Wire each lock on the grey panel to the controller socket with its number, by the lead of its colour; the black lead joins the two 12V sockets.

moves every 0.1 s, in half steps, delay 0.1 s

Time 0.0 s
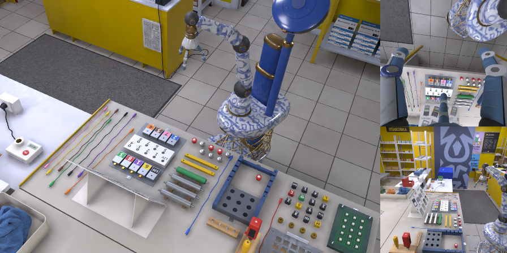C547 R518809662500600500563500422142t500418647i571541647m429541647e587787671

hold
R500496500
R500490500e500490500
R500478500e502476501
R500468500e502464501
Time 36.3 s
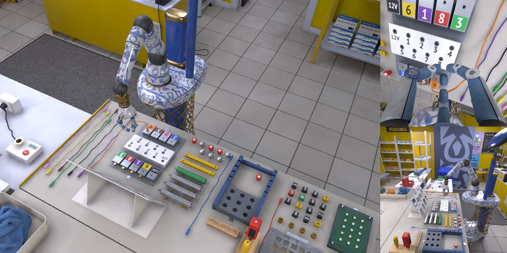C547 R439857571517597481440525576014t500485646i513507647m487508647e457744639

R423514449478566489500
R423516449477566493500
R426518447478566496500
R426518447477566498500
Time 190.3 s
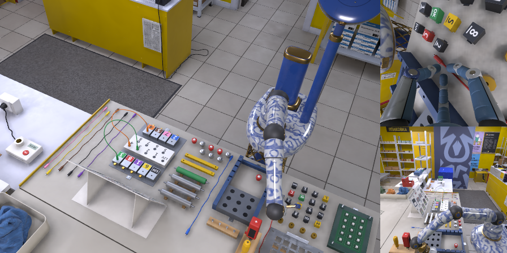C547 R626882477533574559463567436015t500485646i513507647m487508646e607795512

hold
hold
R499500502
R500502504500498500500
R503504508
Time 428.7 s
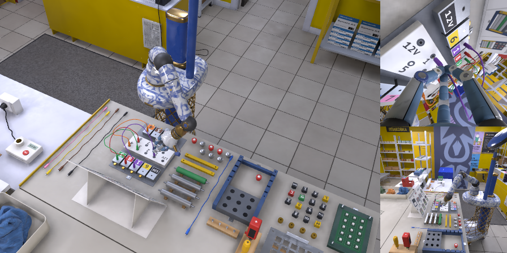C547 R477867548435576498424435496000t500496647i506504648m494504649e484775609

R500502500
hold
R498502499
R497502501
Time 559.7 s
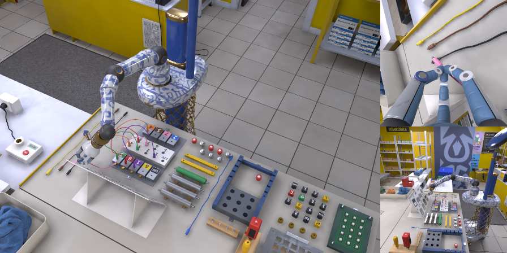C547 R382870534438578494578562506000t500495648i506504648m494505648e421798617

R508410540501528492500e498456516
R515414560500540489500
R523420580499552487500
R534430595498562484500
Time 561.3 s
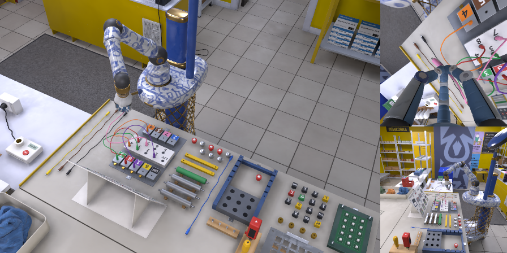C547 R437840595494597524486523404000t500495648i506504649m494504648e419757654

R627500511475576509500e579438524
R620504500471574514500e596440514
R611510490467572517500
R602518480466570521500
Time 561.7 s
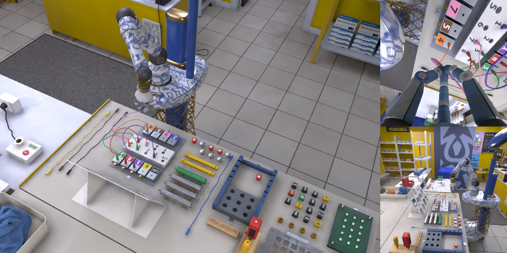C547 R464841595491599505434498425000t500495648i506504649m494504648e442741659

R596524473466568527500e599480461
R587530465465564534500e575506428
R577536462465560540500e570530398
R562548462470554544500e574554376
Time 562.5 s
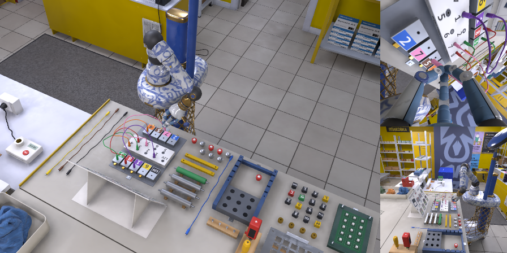C547 R488859582437577493423436497000t500495648i506504649m494505648e475758620

R503542493495506517500
R499528497499502508500
R500520500
R500510500
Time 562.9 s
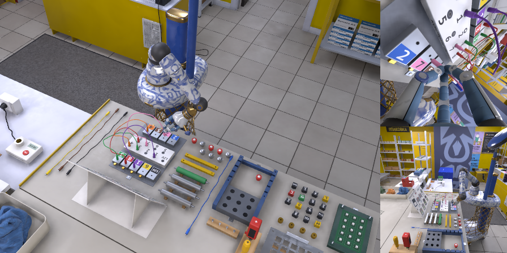C547 R488866581430571494428430501000t500495648i506504649m494505648e481765615

hold
hold
hold
hold
hold
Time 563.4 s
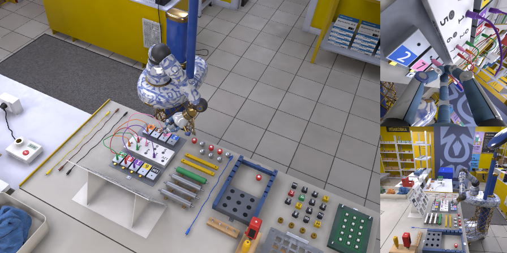C547 R488866581430572494428430501000t500495648i506504649m494505648e481765615

hold
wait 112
R497502501496500505500
R497506503493500508500
R497508503493500508500
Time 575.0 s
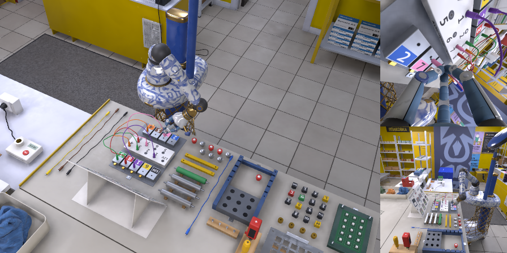C547 R488867581430571493429430501000t500495648i506504649m494505648e481765615

R497506503494500509500
hold
hold
hold
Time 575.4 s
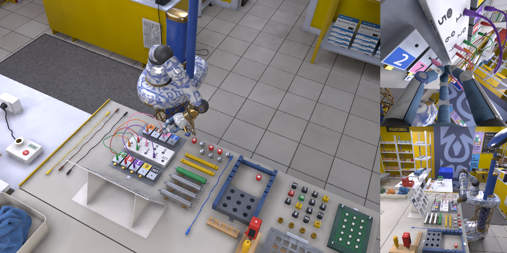C547 R487868582426566490433426504000t500495648i506504649m494505648e484767614

hold
R500500500
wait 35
R500500500
R500502500
hold
R499502502
R499502502
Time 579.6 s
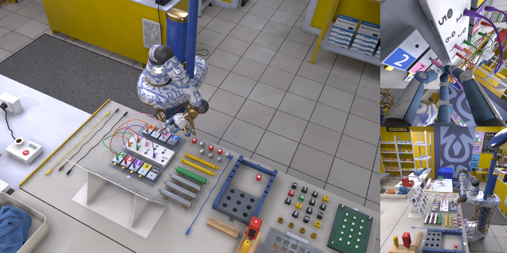C547 R487868582426566490433426504000t500495648i506504649m494505648e484767614

hold
R500502500
R500502500
R500502500
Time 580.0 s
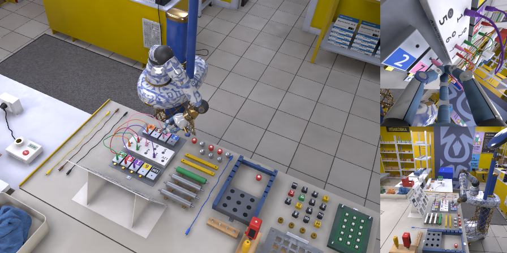C547 R487869582426566490433426504000t500495648i506504649m494505648e484767613

R499502502
R499502502
R500502500t500515492
R500504500
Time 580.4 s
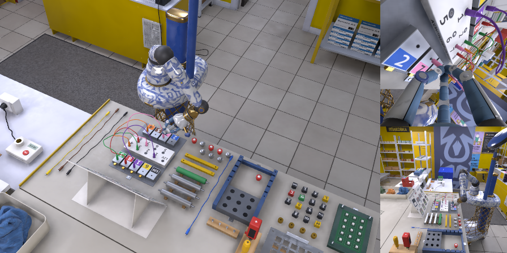C547 R487869582426566490433426504000t500495648i506504649m494505648e484768613

hold
R500500500
R500498500
hold
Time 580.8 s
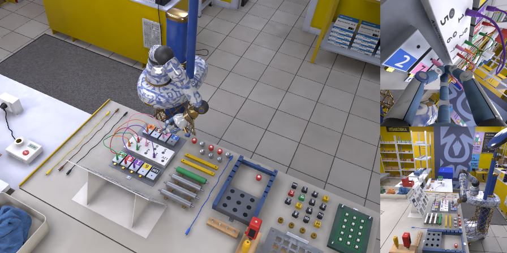C547 R487869582426566490433426504000t500496648i506505649m494505648e484768613

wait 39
R500502500
R499504502
R499506502
R501510503
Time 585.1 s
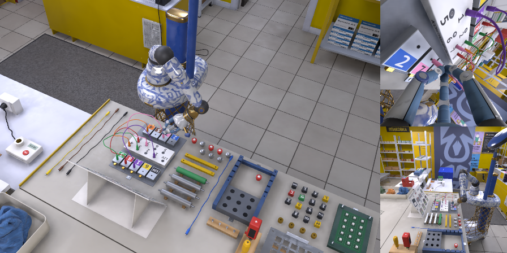C547 R487869582426566490433426504000t500496648i506505649m494505648e484768613

R501512503
R501512503
Rt500514492
R500508500t500511494i486489491m514489491
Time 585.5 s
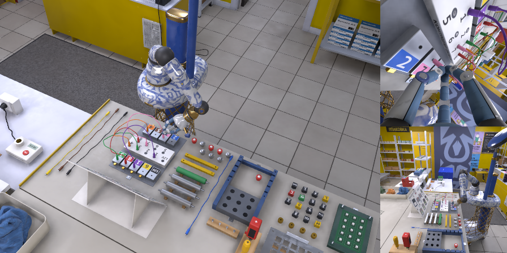C547 R488871582426566490433426504000t500497648i506506649m494507648e485769613

Rt500508496i490491493m510491494
hold
R500500500500500500500i489491493
hold
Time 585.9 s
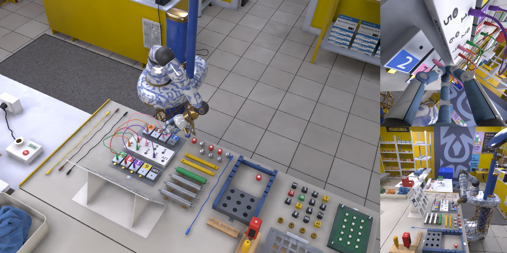C547 R488871582425566490434425504000t500497648i507507649m495508648e485769613

Ri489491493m510490493
R500502500501500498500t500509495i488490492m511489492
Rt500510494i486490491m512489491
Rt500511494i485489491m513488491
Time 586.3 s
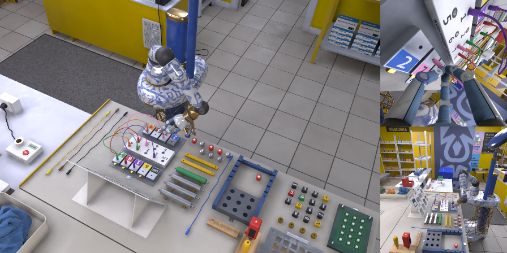C547 R488871582425566491434425504000t500497648i507506649m495507648e485769613

Rt500512493i484489490m515488490
Rt500513493i483488489m516487489
Rt500514492i482487488m517486488
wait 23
R498500499t500513492i483488488m516487488
R498498499501500498500t500507495i488491492m511490492
R496494499500500494500t500498498i498496496m502495496
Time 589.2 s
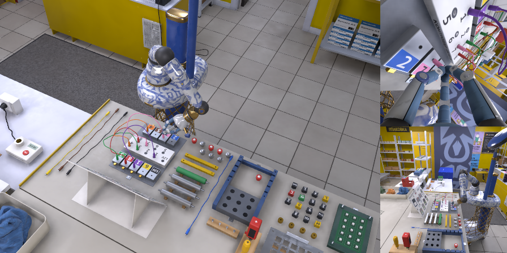C547 R487871582426566491433426504000t500497647i506506648m494507648e485769613

R492492499501500487500t500493499i503500498m496499498
R490494498502498477500t500494500i504501499m496500499
R490496498505496470500t500496500m496501500
R492498499506498468500i502502500m498501500
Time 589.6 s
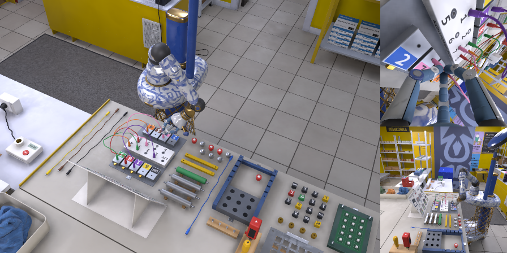C547 R486870582436576491423436502006t500489647i510505647m491505646e477763616

R494500500507498466500i500501500m499501500
R496502500505498465500
R494502500505498465500
R494504500507500466500
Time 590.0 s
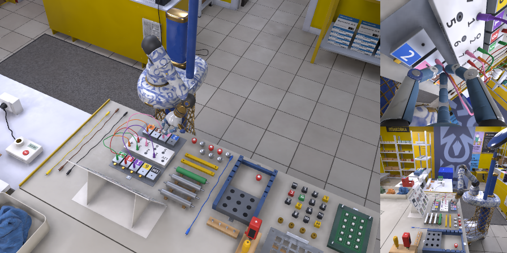C547 R486870582453588493412453499007t500488647i510506647m490506646e469758620

R494504500508500464500e434492519
R494506500506498464500
R492506499505498465500
R494508500507500466500
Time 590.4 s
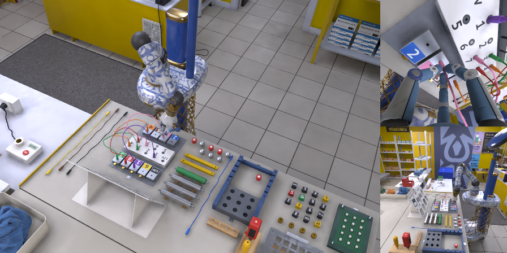C547 R485872582480598497402480496008t500488647i510506647m490506646e454756626

R494508500506500468500
R496506499504500480500m501500500
R498502499501500492500
Ri500499500
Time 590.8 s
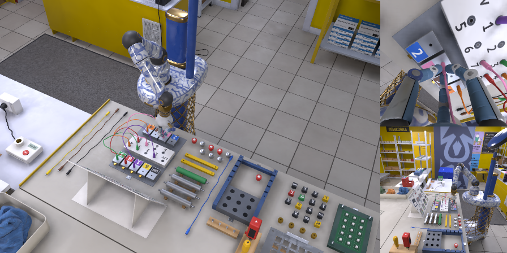C547 R485873582495600500400495496008t500488647i510506647m489506647e445757628

Rm501499500
hold
Rt500501500
R504502500t500506497i493496496m507496496
hold
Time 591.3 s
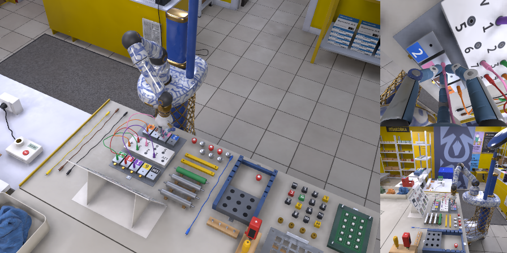C547 R485873582495600500400495496006t500489647i510506646m490506646e445757628

R504504500i493496496
R502508501
R502512501
R500514500
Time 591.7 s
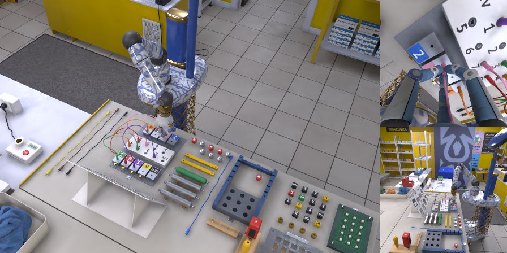C547 R485873582495600500400495496005t500490646i509505646m491505645e446758627

R500516500
R500518500
R500518500
R499518502e495512490
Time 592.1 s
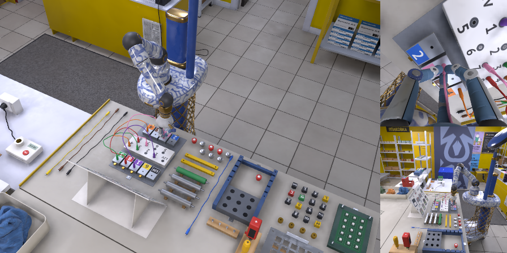C547 R485874582495600499400495496005t500490646i509505645m490505645e446758626

hold
hold
R500516500
hold
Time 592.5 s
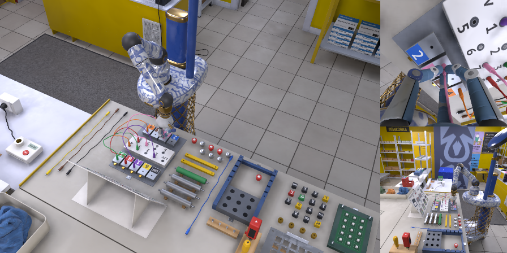C547 R485875582495600499400495496006t500490646i510506645m490506645e445759626

R500514500t500503499i495497498m505497498
R500508500t500501500i498499500m502499500
R500500500t500499500i501500500m499500500
R500498500t500499500i501501500m499501500
R502494501t500499500i501501500
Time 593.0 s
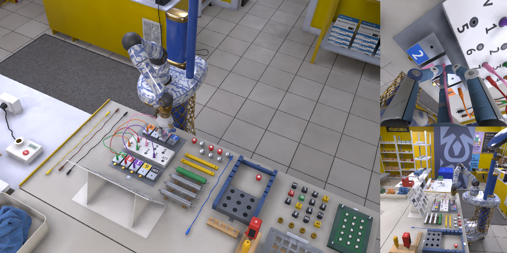C547 R485874582495600500400495496008t500489646i510506646m489506646e445758627

R504478500
R511460500t500499500
R527442502t500497500i501500500
R538428502i501500501m499500501e514474525
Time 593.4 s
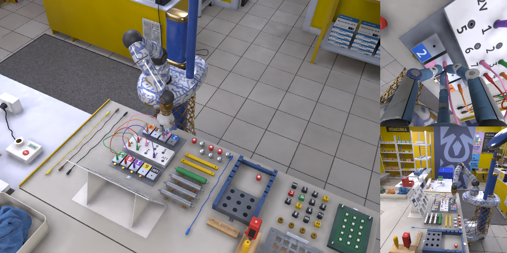C547 R487869582495600500400495496009t500488646i511507646m489507645e446756629

R522410504501496498500i502500501e498468542
R486396508501492492500m499500501e477462564
R439396519502480484500e445466590
R401404528505470476500e416482605
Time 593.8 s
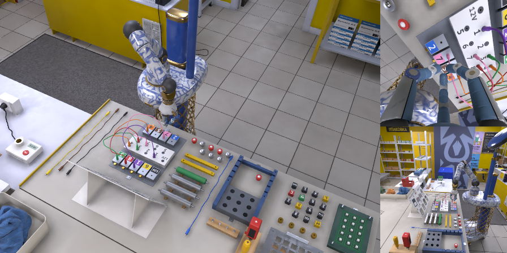C547 R487846584500600499401500489013t500486646i513507647m488507646e443747643

R377428535508464473500t500499501e398510597
R373454538508462473500e391534580
R372478542510462474500e394552564
R373492545512462475500e403562550
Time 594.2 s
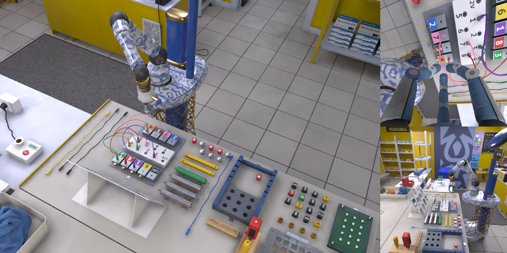C547 R462835592518598506409519464014t500485647i513507647m488507647e422752661

R372504547514464475500e414566537
R374512547516464476500e427568527
R373522549517464479500e438570516
R375534550518464481500e448570507
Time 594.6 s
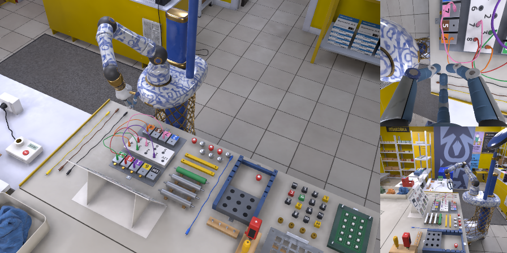C547 R436837602532592522426539445014t500485647i513507647m488507647e406766669

R377544551517466483500e453570499
R379554551519466484500e458572492
R383568551519466484500e474554479
R390580549520468486500e490534464
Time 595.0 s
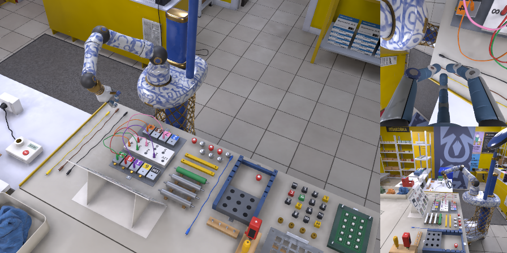C547 R412847613537584540446554435014t500485647i513507647m488507647e398779668

R405592546519470490500e497530454
R424602541516472491500e492544454
R453612531512478496500e486560464
R481612521509486499500e485566473
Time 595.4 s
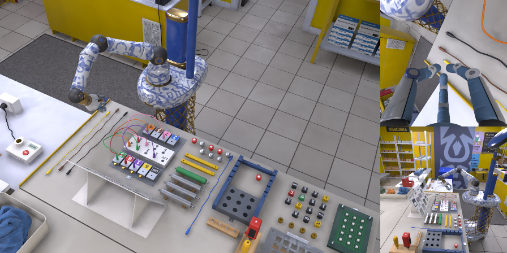C547 R397864621535576555462565434014t500485647i513507647m488507647e397785661

R497596514506490500500e488556480
R502570507
R500540504
R501514503
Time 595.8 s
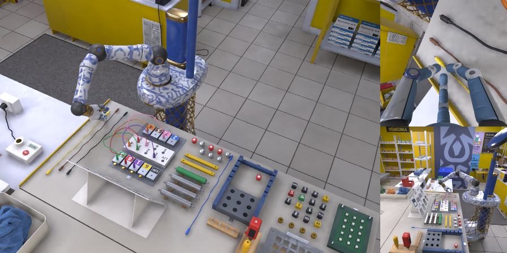C547 R396882623532574559466568435014t500485647i513507647m488507647e394798656

hold
hold
R500500500500498500500
R501502503500490500500
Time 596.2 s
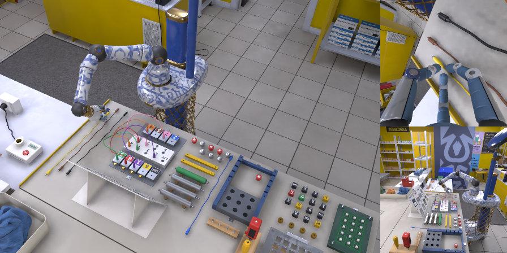C547 R396882623531574559466567434014t500485647i513507647m488507647e394798656

R502504507500484500500
R501506509500480500500
R501508509500486500500
R503508508
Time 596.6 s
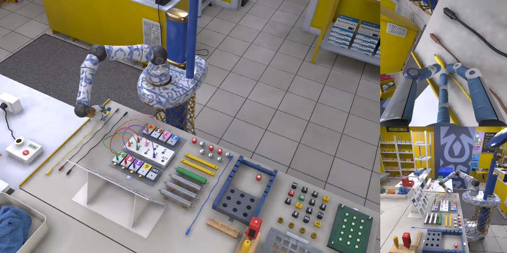C547 R396884625524574563474567431014t500485647i513507647m488507647e395797656

R502508507
R501506503
R500506500
R500506500
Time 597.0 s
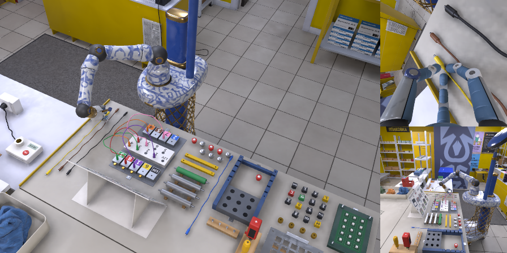C547 R396885626524574563474567431013t500485647i513507646m488507646e394797656

R500500500i500501500m499501500
hold
Rm499502501
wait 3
R499498502t500502499i499500500m501500500
Rt500506499i496498500m504498500
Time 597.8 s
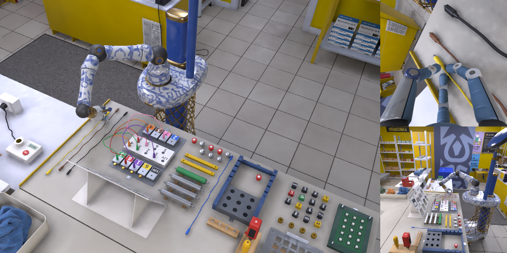C547 R396885626524574563474567431013t500485647i512507646m488507647e394797656

R499502502t500505500
R500506500t500504500i496498500m504498500
R500506500t500504500i496498500m504498500
R500506500t500505500i496498500m504498500
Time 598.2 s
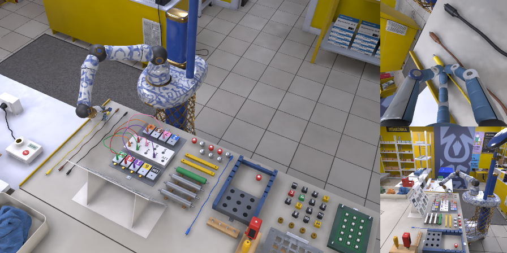C547 R396886626524574563474567431002t500491646i508504646m491504647e394797656

Rt500505500i496499500m505499500
Rt500506500i495499500m506499500
R501494503t500501499i494499500m506499500
R501484503i493498499m503501499
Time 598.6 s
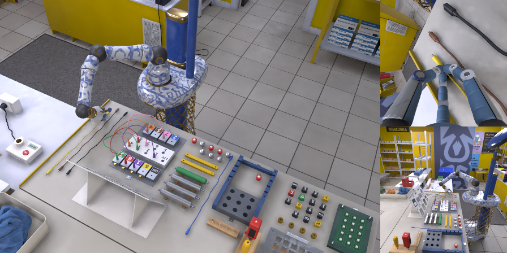C547 R396886626524574563474567431000t500493648i508502648m493502648e394798656

R501472503t500508497i493497496m508497496
R500462500t500513495i488494492m513494492
R500458500t500513494i488494491m514493491
R500460500t500512494i486492491m515492491
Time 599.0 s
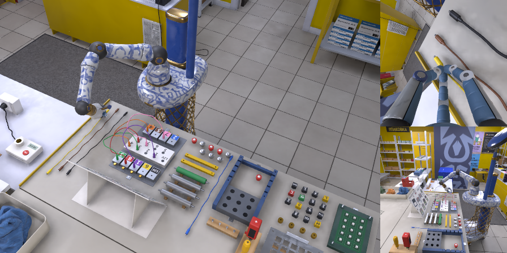C547 R396880626524574562474567430000t500494648i507504648m493504648e395794657

R500474500t500512493i485491490m516491490
Rt500512493i484491490
R500498500t500513493i483491489m517490489
hold
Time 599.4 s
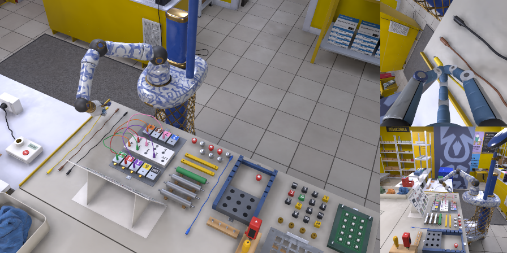C547 R396875626524574563474567430000t500496647i506504648m494504648e396790657

hold
hold
R502476505e499490513
R508450514
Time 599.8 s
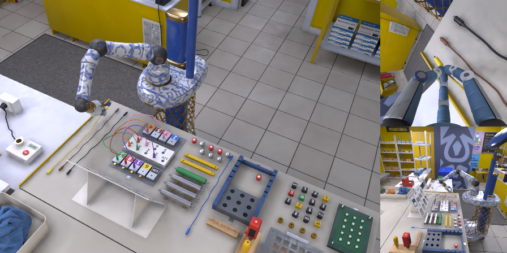C547 R396874626524574563474567431000t500496647i506504648m494504648e396789658

R513424527
R518410537502502501500e528418539
R524396544502506501500e542404542
R527390545500506500500e548406547
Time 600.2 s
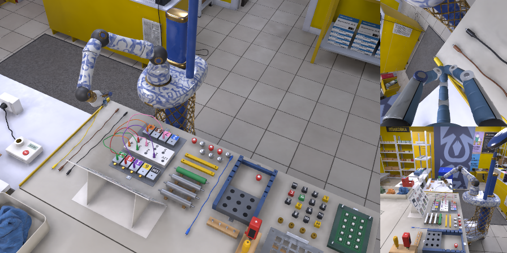C547 R400856633524575562472567431000t500496647i506504648m494504648e402773666

R530386533498508499500e549418545
R532384517497510501500e552428537
R534390485495512502500e549442517
R536402452490514503500e543458495
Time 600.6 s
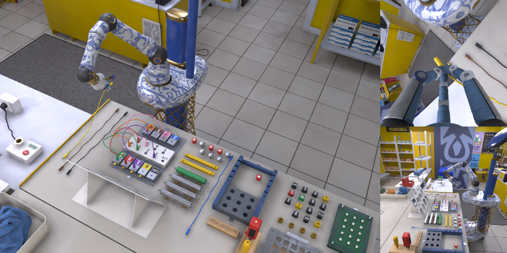C547 R406835637526576559468565431000t500496647i506504648m494504648e410761673

R535420417484520507500e530474473
R536438392481524510500e520488459
R537460377478526513500e515496450
R539478372474528516500e516498448
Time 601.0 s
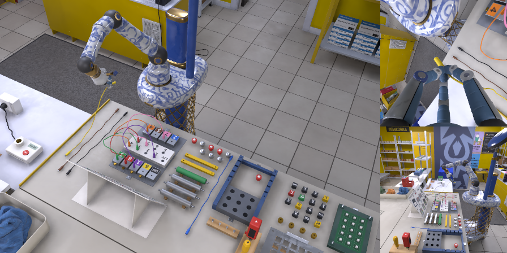C547 R414819616528585544452552429000t500496647i506504648m494504648e418754667

R542488370473530520500e522496450
R547494370472530523500e527494453
R551502370470530527500e535490456
R555510369467530530500e541488456
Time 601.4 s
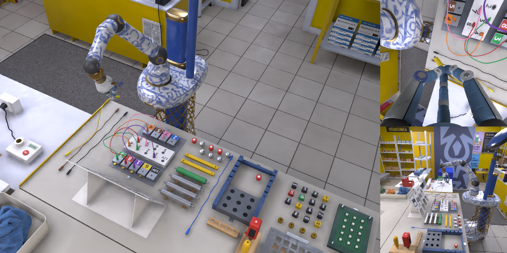C547 R423818589520595522431530434000t500496647i506504648m494504648e423753656

R559518371467530534500e546488454
R562524374468530539500e553490448
R567532374469528541500
R569540379470526544500
